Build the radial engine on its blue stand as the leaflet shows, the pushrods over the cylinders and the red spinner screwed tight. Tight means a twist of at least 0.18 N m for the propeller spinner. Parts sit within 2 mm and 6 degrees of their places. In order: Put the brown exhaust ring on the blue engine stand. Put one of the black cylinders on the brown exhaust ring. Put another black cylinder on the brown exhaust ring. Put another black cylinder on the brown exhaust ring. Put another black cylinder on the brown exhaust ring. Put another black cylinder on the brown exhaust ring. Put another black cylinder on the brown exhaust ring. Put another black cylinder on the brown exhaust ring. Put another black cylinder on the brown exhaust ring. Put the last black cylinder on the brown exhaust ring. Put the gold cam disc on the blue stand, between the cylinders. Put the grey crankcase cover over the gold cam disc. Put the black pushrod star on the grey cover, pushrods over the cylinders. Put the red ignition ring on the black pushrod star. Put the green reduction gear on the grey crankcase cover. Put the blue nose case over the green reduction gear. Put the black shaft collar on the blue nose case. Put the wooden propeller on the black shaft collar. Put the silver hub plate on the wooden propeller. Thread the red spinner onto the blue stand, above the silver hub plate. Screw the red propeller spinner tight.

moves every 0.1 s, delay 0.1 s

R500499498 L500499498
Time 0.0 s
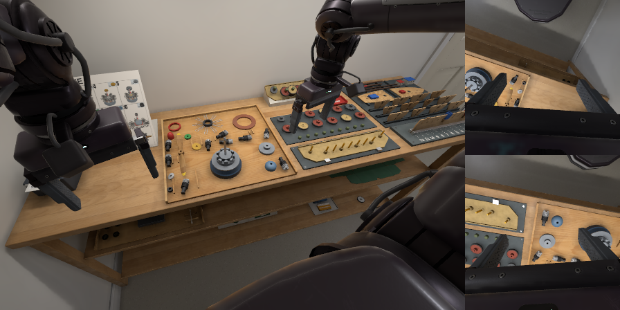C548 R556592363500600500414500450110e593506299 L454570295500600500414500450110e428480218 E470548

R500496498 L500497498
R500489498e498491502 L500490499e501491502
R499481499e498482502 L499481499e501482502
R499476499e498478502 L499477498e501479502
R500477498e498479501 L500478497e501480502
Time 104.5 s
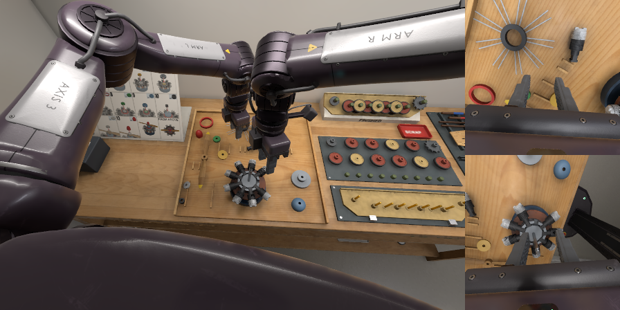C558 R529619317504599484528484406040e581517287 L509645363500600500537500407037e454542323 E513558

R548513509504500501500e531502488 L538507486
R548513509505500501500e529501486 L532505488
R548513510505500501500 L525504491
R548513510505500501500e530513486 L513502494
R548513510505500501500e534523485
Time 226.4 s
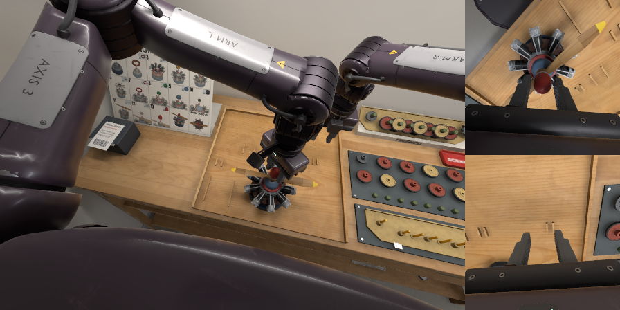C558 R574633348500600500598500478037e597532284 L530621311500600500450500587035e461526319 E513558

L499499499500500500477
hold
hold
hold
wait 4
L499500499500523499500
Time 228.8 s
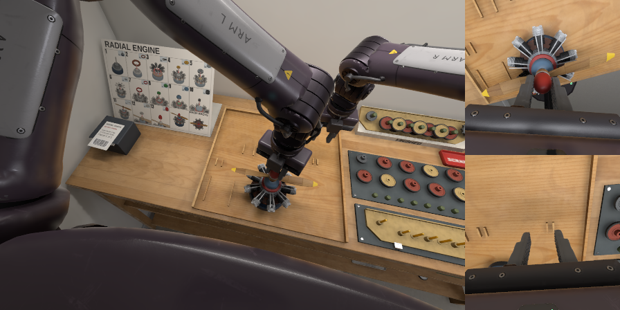C558 R574633349500600500598500478037e597532284 L530621311500600500569500427026e470503305 E513558

L499500499500553500500
L499500499500554500500e506495493
L499500499501553500500e502501500
L499500499500553500500e500503503
L499500499500553500500e501502502
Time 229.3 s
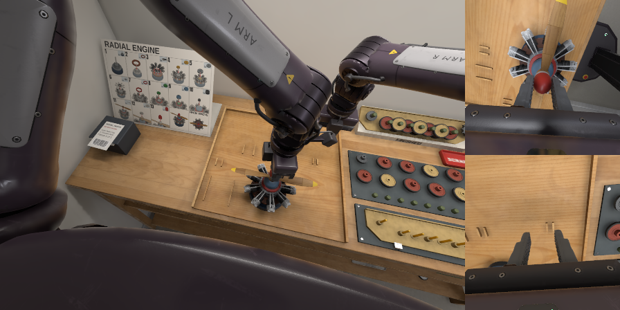C558 R574633348500600500598500478037e597532284 L529621311500600500483500401026e471501301 E513558

L499500499500553499500e501502501
L499500499500554500500e501502501
L499500499500554500500e501502501
L499500499500553499500e501502501
L499500499500549499500
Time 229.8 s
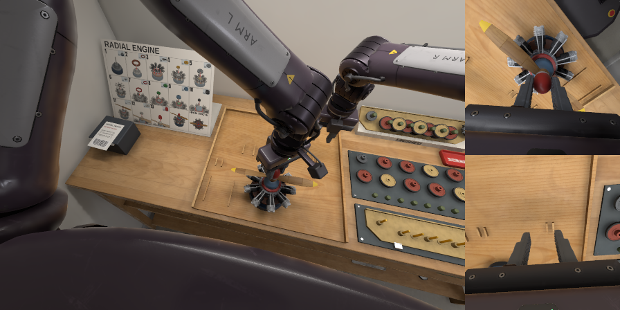C558 R574633348500600500598500478037e597532284 L529621311500600500404500473026e472500301 E513558

L499500499500530500500
L499500499500511500500
hold
hold
L499500499500500500510
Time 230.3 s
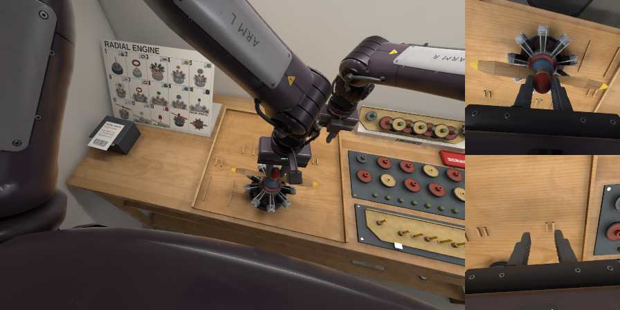C558 R574633348500600500598500478037e597532284 L530621311500600500401500511026e473499299 E513558

L499500499500500500509
hold
hold
L499499499500496499500
L499499499500477499500
L498499499500457500500
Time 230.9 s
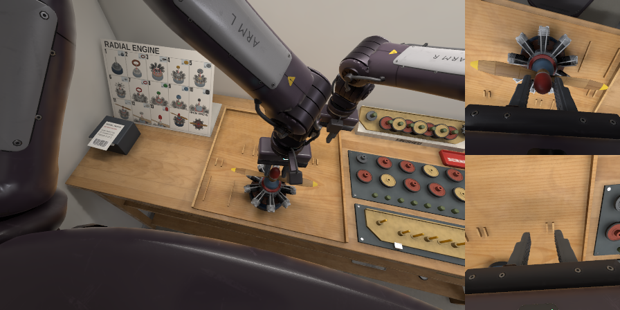C558 R574633348500600500598500478037e597532284 L530621311500600500400500503035e472500301 E513558

L498499500500448500500
L499499500500446500500
L499500499500447500500
L499500499500447500500
L499499499500447500500
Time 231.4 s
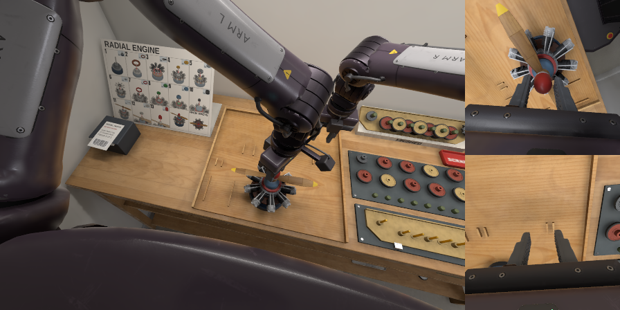C558 R574633348500600500598500478037e597532284 L529621311500600500443500418035e467508309 E513558

L499499499500447500500
L499500499500447500500
L499500499500447500500e498514508
L499500499500447500500
L499499499500447500500
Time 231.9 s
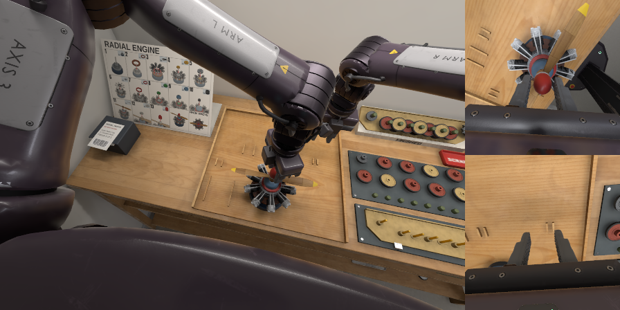C558 R574633348500600500598500478037e597532283 L530621311500600500540500408035e463516314 E513558

L498499499500446500500
L498500499500447500500
L499500499500447500500e498514506
L499499499500447500500
L499499499500447500500
